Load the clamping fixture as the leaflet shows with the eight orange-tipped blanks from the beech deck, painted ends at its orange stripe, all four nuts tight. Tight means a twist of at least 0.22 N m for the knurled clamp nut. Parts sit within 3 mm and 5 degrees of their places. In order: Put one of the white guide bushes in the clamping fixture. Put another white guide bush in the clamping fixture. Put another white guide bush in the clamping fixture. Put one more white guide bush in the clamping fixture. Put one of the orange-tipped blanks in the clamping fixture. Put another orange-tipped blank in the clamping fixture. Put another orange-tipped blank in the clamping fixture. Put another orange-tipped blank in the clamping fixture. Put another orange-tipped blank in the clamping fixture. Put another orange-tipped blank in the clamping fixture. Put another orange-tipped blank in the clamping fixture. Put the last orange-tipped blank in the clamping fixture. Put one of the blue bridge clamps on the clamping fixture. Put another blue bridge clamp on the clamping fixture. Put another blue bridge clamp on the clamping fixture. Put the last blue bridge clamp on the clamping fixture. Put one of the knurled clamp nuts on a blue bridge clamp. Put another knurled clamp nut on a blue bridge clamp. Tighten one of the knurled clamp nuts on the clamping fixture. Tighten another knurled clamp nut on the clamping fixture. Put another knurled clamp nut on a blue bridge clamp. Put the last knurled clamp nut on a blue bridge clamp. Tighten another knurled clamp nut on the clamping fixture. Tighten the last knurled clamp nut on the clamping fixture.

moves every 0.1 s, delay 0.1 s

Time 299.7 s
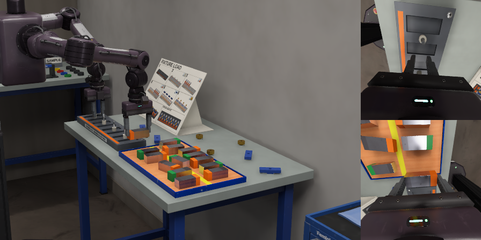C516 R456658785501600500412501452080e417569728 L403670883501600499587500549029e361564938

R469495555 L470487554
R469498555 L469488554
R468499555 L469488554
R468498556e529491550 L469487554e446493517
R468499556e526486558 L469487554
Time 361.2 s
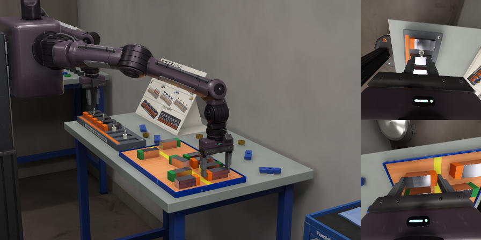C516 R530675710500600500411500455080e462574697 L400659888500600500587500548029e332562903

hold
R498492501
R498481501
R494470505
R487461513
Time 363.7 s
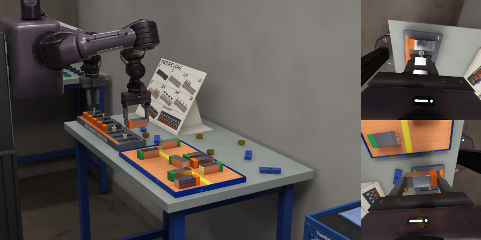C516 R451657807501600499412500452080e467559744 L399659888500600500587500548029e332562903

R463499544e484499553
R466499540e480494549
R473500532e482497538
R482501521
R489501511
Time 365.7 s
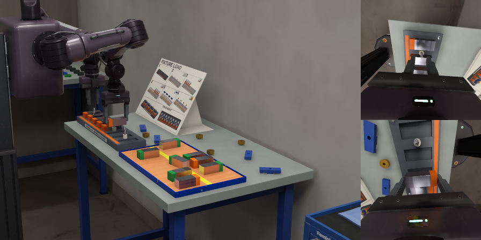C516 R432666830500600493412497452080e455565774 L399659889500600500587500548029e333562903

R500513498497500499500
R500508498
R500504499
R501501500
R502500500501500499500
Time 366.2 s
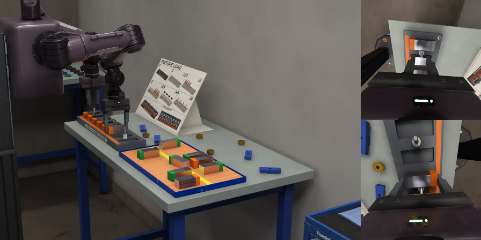C516 R432672830502599489412496452080e453568777 L399659888500600500588500548029e333562903

R501500500501500498500
R500500500502500498500
R498500501502500498500
R498500501
R498501500503500501500
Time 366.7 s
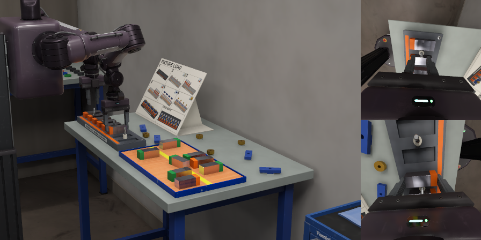C516 R432673831505599491412500452080e452568777 L399659888500600500588500548029e333562903

R498501499506500503500e509499488
R499502498507500504500
R499501497506500503500
R499500497
hold
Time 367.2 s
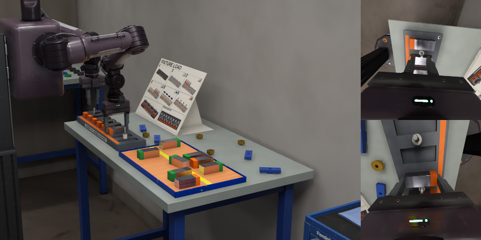C516 R432674831500600500412500452080e457568771 L400659888500600500588500548029e332563902

hold
R499500499500500500512
hold
hold
hold
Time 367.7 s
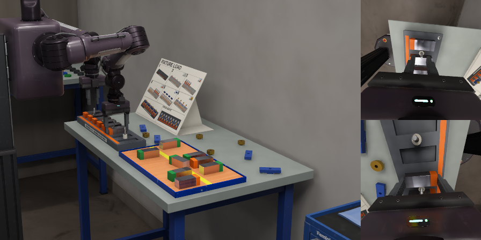C516 R432674831500600500412500452084e457568771 L399659888500600500587500548029e332563902

hold
hold
R500493498
R500481498
R502471495
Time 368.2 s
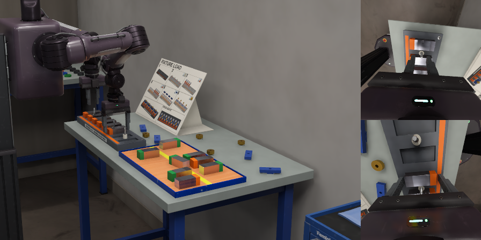C516 R432670831500600500412500452092e457566770 L399659888500600500587500548029e332563902

R505465489
R511470477e510479476
R519483461e516484462
R526495449e518492452 L500499498
R529501444e516496446
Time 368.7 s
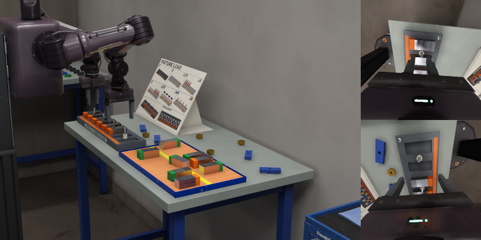C516 R440659815501600500412501452092e464557752 L399659888500600500587500548029e333562903

R529503443e511497445
R528504443e507498442
R529504443e502500442
R529503443e496499443
R529504443
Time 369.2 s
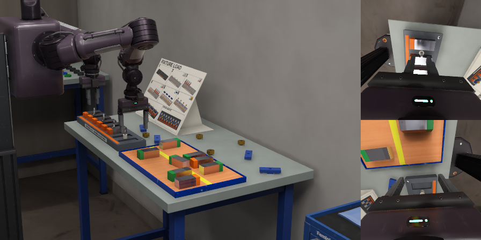C516 R457661784500600500412500452092e467556719 L399659888500600500587500548029e332562903

R529504443e487512439
R529504443e483517442
R529504443e478517445
R529503443e475518453
R529504443
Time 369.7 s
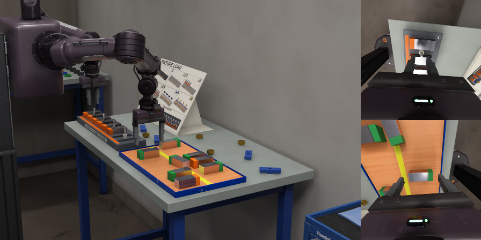C516 R473663753500600500412500452092e456564687 L400659888500600500587500548029e333562903

R529504443
R529503444
R529503444
R529503445
R528504444
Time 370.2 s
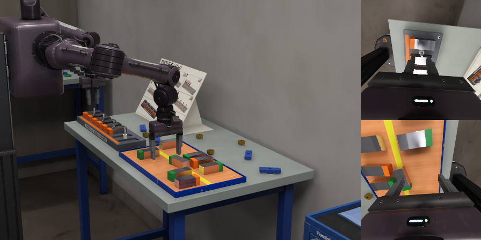C516 R488665725500600500412500452092e444570673 L400659888500600500587500548029e333562903

R528504444
R527503447
R524502454
R518501466
R511500479
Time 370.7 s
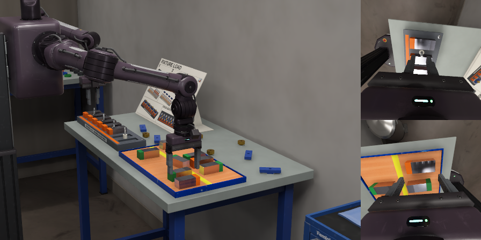C516 R504668695500600500412500452092e439572670 L400659888500600500587500548029e333562903

R505499490
hold
hold
hold
hold
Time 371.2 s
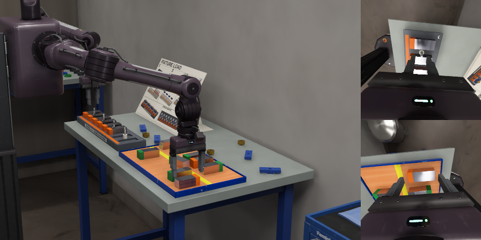C516 R505668693500600500412500452092e440572670 L400659888500600500588500548029e333562903

hold
hold
R498498501
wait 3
R498504500
R498510500
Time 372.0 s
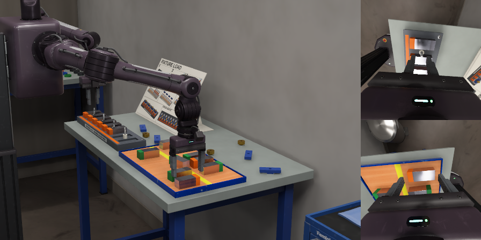C516 R505668693500600500412500452092e440572670 L400659888500600500587500548029e333562903

R498513500
R499514501
R499511501
R499506500
hold
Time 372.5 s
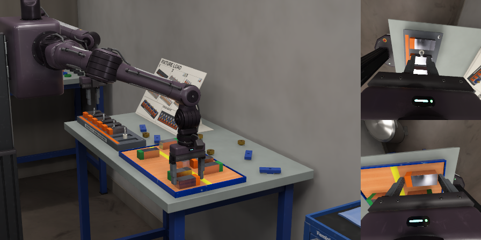C516 R505675693500600500412500452092e441573671 L400659888500600500587500548029e333562903

hold
hold
hold
R499499500500500500477
hold
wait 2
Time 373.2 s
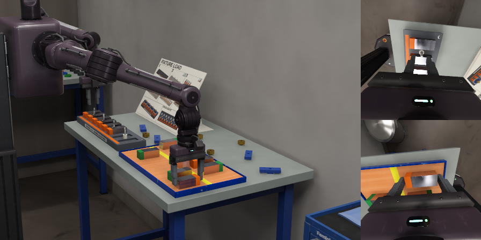C516 R505675693500600500412500452080e441573672 L400659888500600500587500548029e333562903

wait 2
R498497501
R497487503
R495475507500499500500
R488467520500493500500
R481465535500486500500
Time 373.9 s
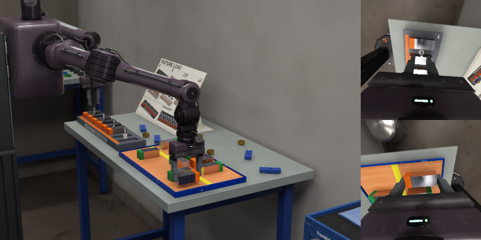C516 R504668695500600500413500450080e438573669 L400659888500600500588500548029e333562903

R475474547500477500500
R471486554500469500500
R469493557500463500500
R469496557500459500500
R469497557500455500500
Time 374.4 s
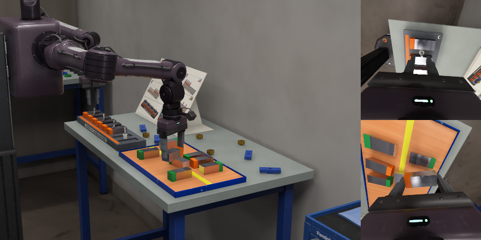C516 R489659723501600500452500412080e441571672 L400659888500600500587500548029e333562903

R469497557500453501500e527489525
R469496557500451501500e530486531
R469496556500450500500e530487536
R469497556501449500500e529488541
R470496556501449500500
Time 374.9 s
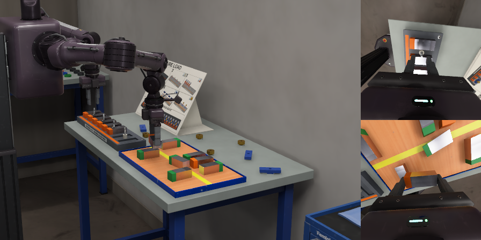C516 R473658754501600499542499409080e457565689 L400659888500600500588500548029e333562903

R470496556500449500500
R469497556500450500500
R469497557500452501500e518490563
R469496556500455501500e512491564
R470496556501458500500e505492565
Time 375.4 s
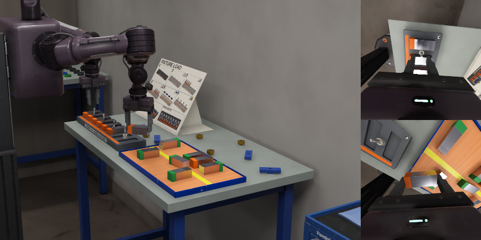C516 R456656785500600499598500482080e468559722 L400659888500600500588500548029e333562903

R470497555501462500500e499493564
R471497552500467500500
R473499547501473500500
R480502536501482500500
R488504522501491500500
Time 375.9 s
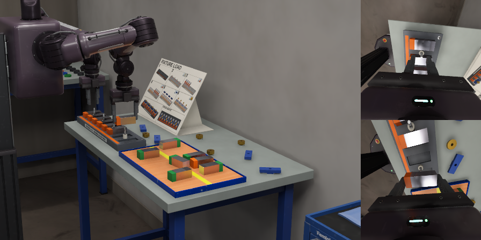C516 R441656814500600500590500544080e465558752 L399659889500600500587500548029e333562903

R494502509501496500500
hold
hold
hold
hold
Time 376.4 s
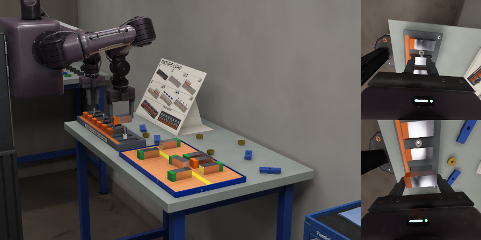C516 R439657818500600500587500549080e464558755 L400659888500600500588500548029e333562903

hold
R500499498
R501499497
hold
hold
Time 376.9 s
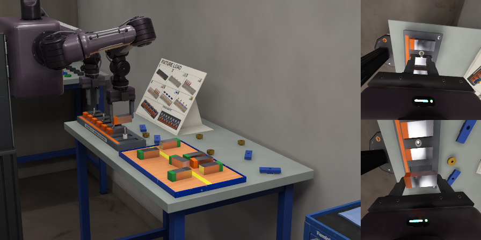C516 R439657818500600500587500549080e464558755 L399659888500600500587500548029e333562903

hold
R499510499501501502500
R499521499502501504500
R499525499504500504500
R499523499504500505500
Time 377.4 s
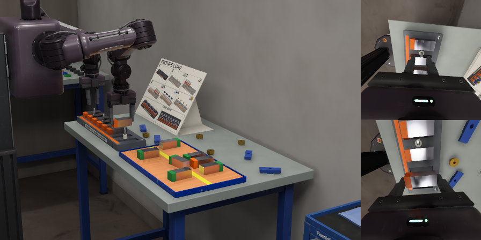C516 R439664818496600502588502548080e465564753 L399659888500600500587500548029e333562903

R499518498503500504500
R499513498503500503500
R499507499
R500504499
R501502500500500499500
